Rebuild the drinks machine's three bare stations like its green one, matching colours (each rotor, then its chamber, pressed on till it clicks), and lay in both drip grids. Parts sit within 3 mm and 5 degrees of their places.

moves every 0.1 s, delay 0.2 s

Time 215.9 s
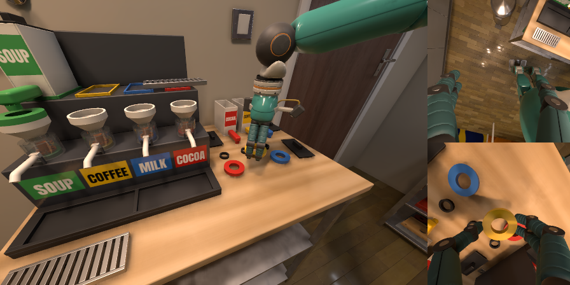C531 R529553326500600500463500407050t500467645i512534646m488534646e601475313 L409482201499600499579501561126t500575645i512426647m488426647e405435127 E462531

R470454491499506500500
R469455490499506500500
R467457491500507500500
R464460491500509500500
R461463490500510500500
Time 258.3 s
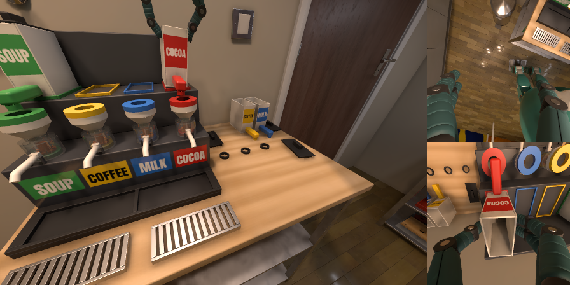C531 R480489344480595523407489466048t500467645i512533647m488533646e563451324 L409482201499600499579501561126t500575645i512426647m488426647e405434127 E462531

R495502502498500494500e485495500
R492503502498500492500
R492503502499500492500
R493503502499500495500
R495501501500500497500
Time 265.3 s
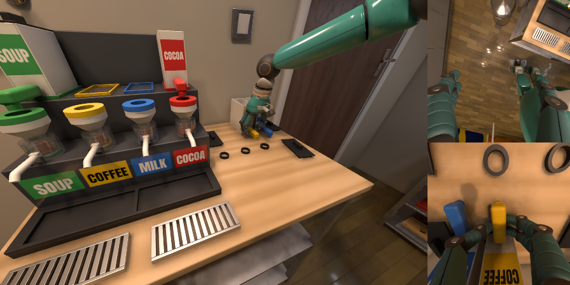C531 R541566374495599513406500466017t500484645i512518646m488517646e590477318 L409482201499600499579501561126t500575645i512426647m488426647e405434127 E462531

R496500499
R492500498
R490500497
R490499496
R491499496
R492500497
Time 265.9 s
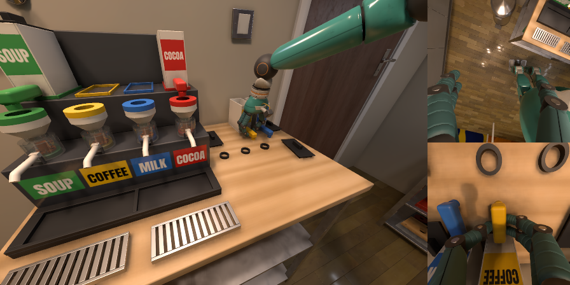C531 R538566373495599513406500466017t500484645i512518646m488517646e589477319 L409482201499600499579501561126t500575645i512426647m488426647e405434127 E462531

R495500498
Rt500511495i500491497m500491497
Rt500504499i500497499m500497499
Rt500499500i500501500m500501500
Rt500498500i500502500m500502500
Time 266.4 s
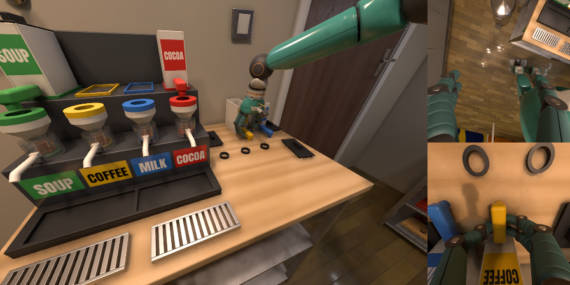C531 R535566372495599513406500466019t500482645i512518646m488518646e588478319 L409482201499600499579501561126t500575645i512426647m488426647e405434127 E462531

Rt500497500i500503500m500503500
Rt500496500i500504500m500504500
Rt500494500i500505500m500505500
hold
hold
Rt500498500
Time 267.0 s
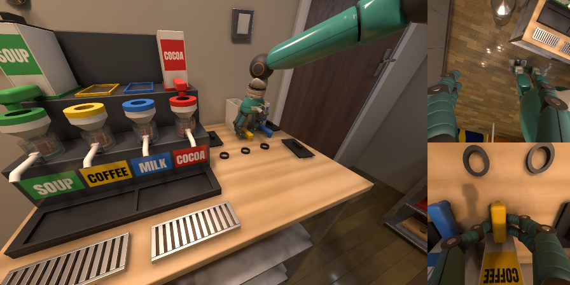C531 R535566372495599513406500466031t500476645i512524646m488524646e588478319 L409482201499600499579501561126t500575645i512426647m488426647e405434127 E462531

hold
Rm500501501
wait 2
R500493500e499493501
R500485500
R499478498
R499476494t500495501i500505501m500504500
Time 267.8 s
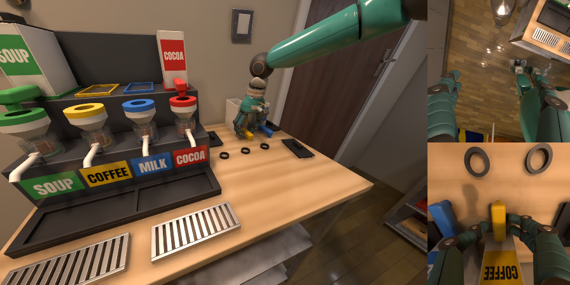C531 R535563372495599513406500466034t500474645i512525646m488525647e588475319 L409482201499600500579501561126t500575645i512426647m488426647e405434127 E462531

R497465494501500500500t500487501i500513501m500513500
R496456496502500501500t500488500m500512500
R495452505503500501500i500509500
R495455516503500501500
R493466528502500501500
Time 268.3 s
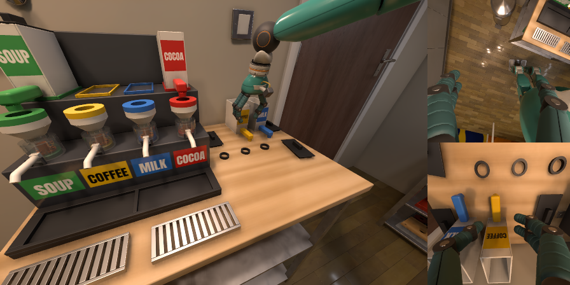C531 R533543371494598516406500466057t500462646i512536647m488537647e593466317 L409482201499600499579501561126t500575645i512426647m488426647e405435127 E462531

R492477534502500501500
R494487530
R496492521
R498496511
hold
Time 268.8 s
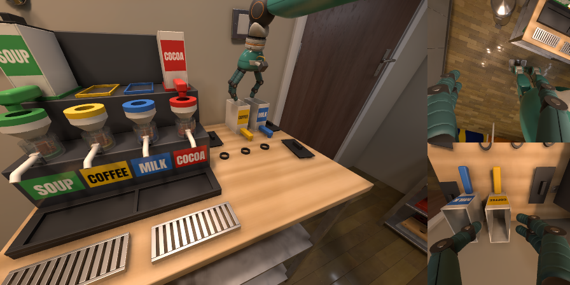C531 R530532385493598519406500466060t500461645i512538647m488538647e585466321 L409482201499600499579501561126t500575645i512426647m488426647e405435127 E462531

hold
hold
hold
R500509500500501500500
R500517500
R500521499500501500500e498505501
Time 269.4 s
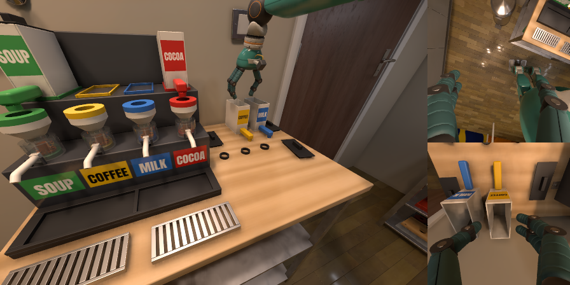C531 R530532386493598519406500466060t500461645i512538647m488538647e584466321 L409482201499600499579501561126t500575645i512426647m488426647e405435127 E462531

R500521499
R499519500
R500516500
R500509500
hold
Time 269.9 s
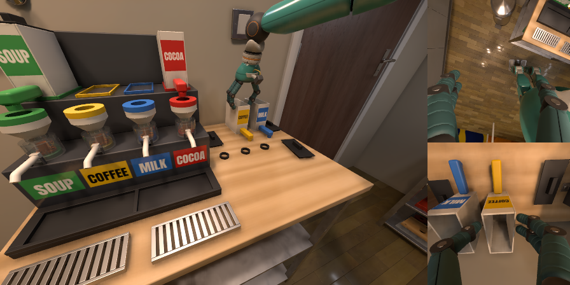C531 R530542386493598519406500467060t500461645i512538647m488538647e583469321 L409482201499600499579501561126t500575645i512426647m488426647e405435127 E462531

hold
Rt500504500i500496500m500496500
Rt500505500i500495500m500495500
Rt500505500i500495500m500495500
Rt500505500i500495500m500495500
Rt500501500i500499500m500499500
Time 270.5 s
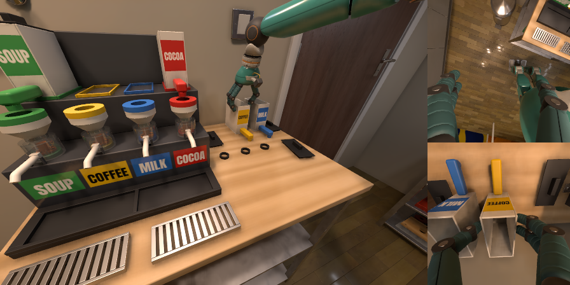C531 R530544386493598519406500467052t500465645i512534647m488534647e583470321 L409482201499600499579501561126t500575645i512426647m488426647e405435127 E462531

Rt500507499i500494499m500494499
Rt500515496i500488497m500488497
Rt500521494i500484496m500484496
R500500500
Rt500520495i500484497m500484497
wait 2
R498491498
R496481495
R492469490
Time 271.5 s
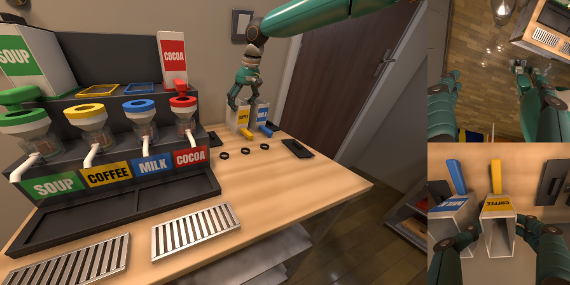C531 R530543386493598519406500467048t500467645i512533647m488533647e583470321 L409482201499600499579501561126t500575645i512426647m488426647e405435127 E462531

R489460484
R486454480
R485452479
R484452479
R484452479e497479499
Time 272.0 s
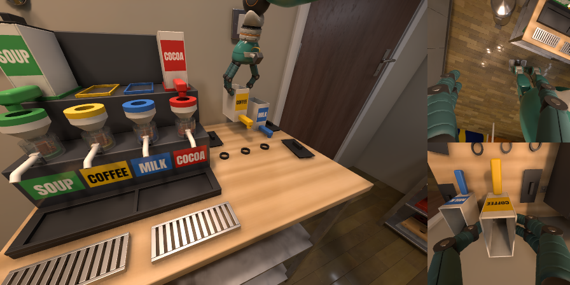C531 R523522378493598520406500467048t500467645i512533647m488533647e586461320 L409482201499600499579501561126t500575645i512426647m488426647e405435127 E462531

R484452479
R484452478
R483452478
R482453479
R482454479
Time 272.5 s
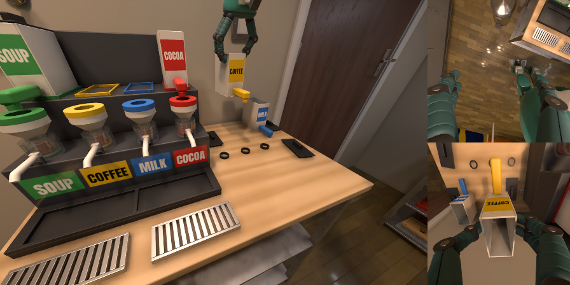C531 R516498367493598520406500467048t500467645i512533647m488533647e584453320 L409482201499600499579501561126t500575645i512426647m488426647e405434127 E462531

R481454478
R480454478
R478454478e476480500
R476456478e474474497
R474459478e474468493
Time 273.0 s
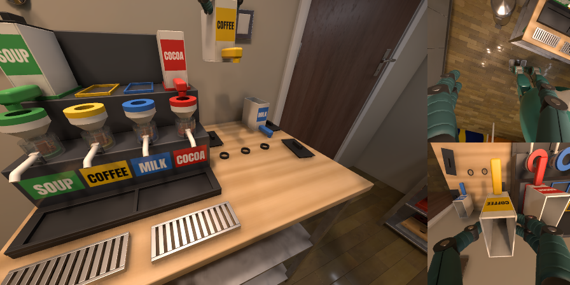C531 R504471355493598519406500467048t500467645i512533647m488533647e573442320 L409482201499600499579501561126t500575645i512426647m488426647e405434127 E462531

R471463478e472468491
R467471477e470471490
R461480476500499500500e466478491
R456490475e461487493
R453500474e460494494
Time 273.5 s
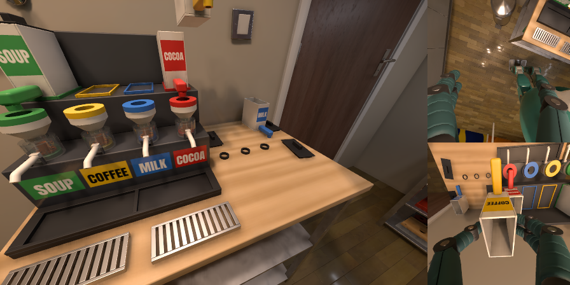C531 R489455344493598519406500467048t500467645i512533647m488533647e561430317 L409482201499600499579501561126t500575645i512426647m488426647e405435127 E462531

R453508475e461499494
R456514479e464502494
R458520483
R459527489
R459532493
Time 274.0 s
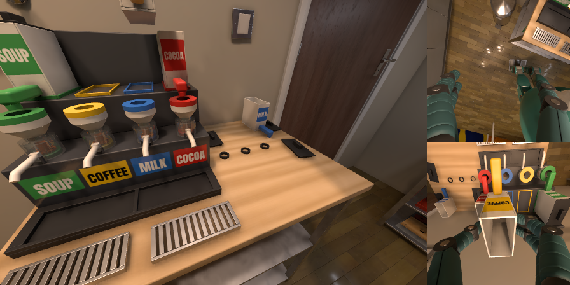C531 R463459331493598519406500467048t500467645i512533647m488533647e536427313 L409482201499600499579501561126t500575645i512426647m488426647e405434127 E462531

R459536497
R461537500
R466535502
R470532503
R478525503
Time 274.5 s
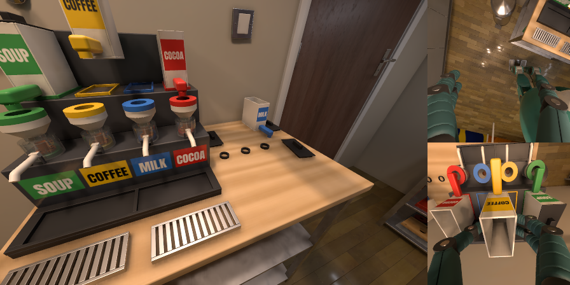C531 R442479334494598519406500466048t500467645i512533647m488533647e518438314 L410483205499600499579501562126t500575645i512426647m488426647e407436131 E462531

R485517502501499501500
R493508501
hold
hold
hold
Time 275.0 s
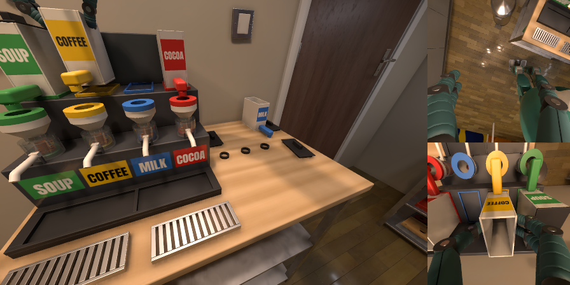C531 R435487335493598520406500465048t500467645i512533647m488533647e512443311 L410483205499600499579501562126t500575645i512426647m488426647e407436131 E462531

R500499500
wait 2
R501500500501501504500e510496505
R503502500502502508500
R505504500502501508500
R506508499502500507500
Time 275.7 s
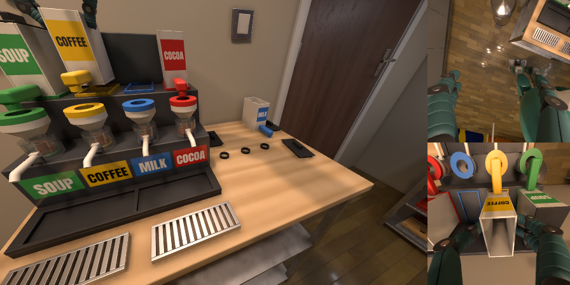C531 R435486331489597521406497467048t500467645i512533647m488533647e515440309 L409482201499600500579501561126t500575645i512426647m488426647e405434127 E462531

R504506499
R502505498
R502502497
R505501496
R506500497
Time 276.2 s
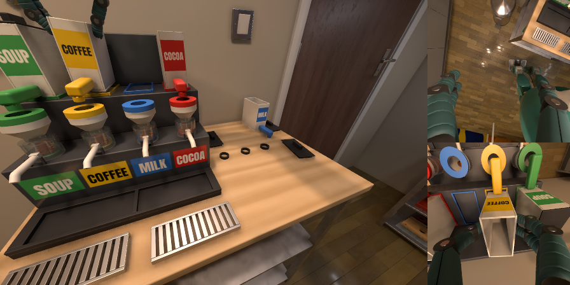C531 R437489330482595523406490467048t500467645i512533647m488533647e521442313 L409482201499600499579501561126t500575645i512426647m488426647e405435127 E462531

R506500498
R501500500499500497500
R496502502498500494500
R492503502498500492500
R492504502498500492500
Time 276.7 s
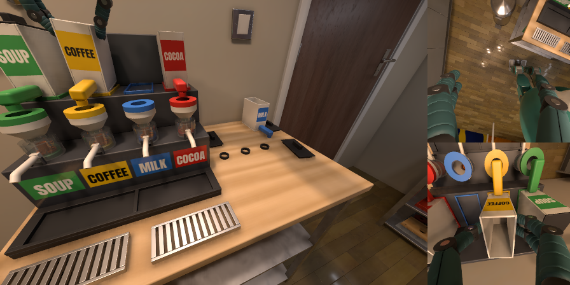C531 R438489329484596522406492467048t500467645i512533647m488533647e520442312 L409482201499600499579501561126t500575645i512426647m488426647e405435127 E462531

R493503502499500494500
R495501501500500497500
R498500500
hold
hold
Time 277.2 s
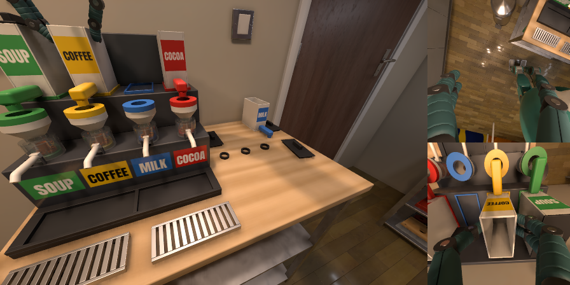C531 R435491330493598520406500467048t500467645i512533647m488533647e512443308 L409482201499600499579501561126t500575645i512426647m488426647e405435127 E462531

R500500500t500510498i500492499m500492499
Rt500500501i500499500m500499500
Rt500499500i500501500m500501500
Rt500498500i500503500m500503500
Rt500497499i500504500m500504500
Rt500494500i500506500m500506500
Rt500495500i500504500m500504500
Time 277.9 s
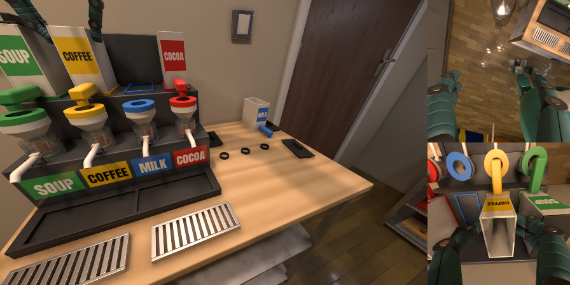C531 R435491330493598520406500467054t500465646i512535647m488535647e512443308 L409482201499600499579501561126t500575645i512426647m488426647e405435127 E462531

hold
hold
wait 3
R500492501
R502483501
R508478502
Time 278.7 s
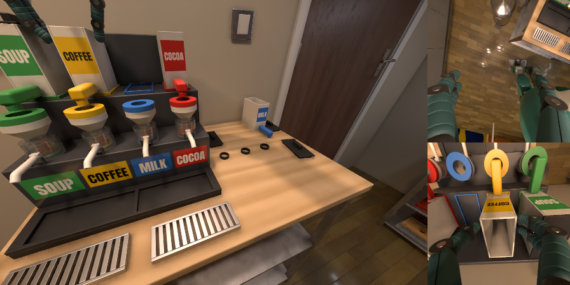C531 R435491330493598520406500467063t500459646i512539647m488539647e512443307 L409482201499600499579501561126t500575645i512426647m488426647e405435127 E462531

R516478505t500501500i500499500m500499500
R529479511t500504499i500497499m500497499
R540482517t500501500i500500499m500499500e538487517
R547487522i500499500
R549492524
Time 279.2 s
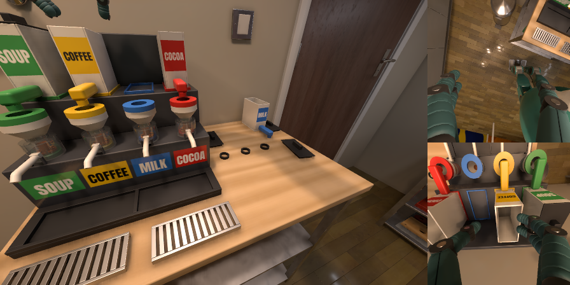C531 R444480334493598520406500467059t500461645i512538647m488538646e523437312 L409482201500600499579501561126t500575645i512426647m488426647e405435128 E462531

R550497525
R549499527
R549502527e543501509
R548504527e542501506
R548506527e541504504
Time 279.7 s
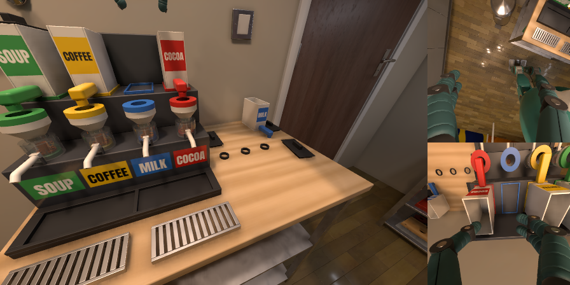C531 R471477347493598520406500467061t500461645i512538647m488539647e548437320 L409482201500600499579501561126t500575645i512426647m488426647e405435127 E462531

R548510527e539507503
R546514526e537508501
R544523525e533511501
R541527524e532511499
R539533523
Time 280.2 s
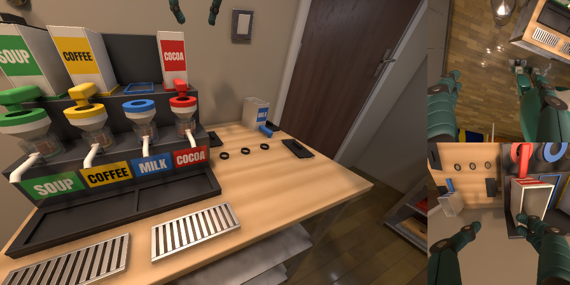C531 R494482359493598520406500467060t500461645i512538647m488539647e565440321 L409482201500600499579501561126t500575645i512426647m488426647e405435127 E462531

R538533522500500500500
R538534522
R538535522
R537535522
R537535522
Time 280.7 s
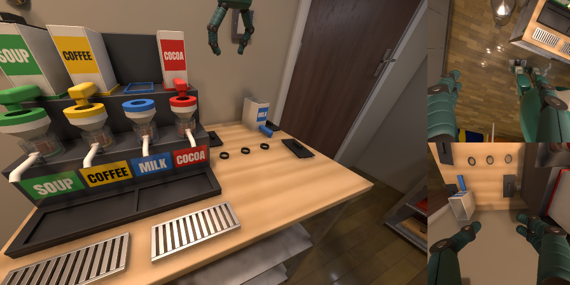C531 R517500373493598520406500467060t500461645i512538647m488539647e584448319 L409482201499600500579501561126t500575645i512426647m488426647e405434127 E462531

R538535522
R538535522e511508497
R537534522
R536532521
R533531519
